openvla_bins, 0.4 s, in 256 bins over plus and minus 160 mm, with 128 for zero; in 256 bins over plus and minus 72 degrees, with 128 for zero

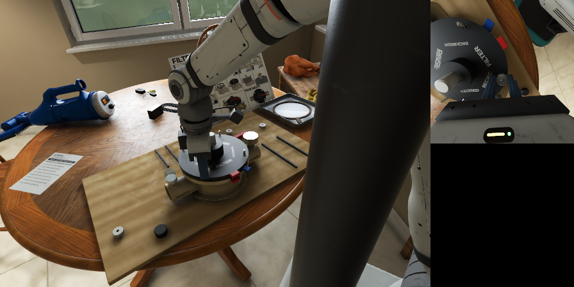R -27 64 614, 9 81 57, 6 57 -82, 24. Base. Camera 529, -10 -81 -57

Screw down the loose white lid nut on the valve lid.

129 128 128 133 172 159 79 128 128 128
